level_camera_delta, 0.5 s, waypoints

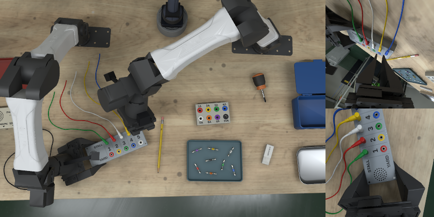R -192 981 21, 49 86 16, 35 -2 -94, 65. L -97 914 109, -9 81 -58, 87 35 36, 15. Camera 1000, 0 99 16, 100 0 0

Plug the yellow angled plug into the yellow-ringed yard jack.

R500500500500500500490 L490533487504493501500
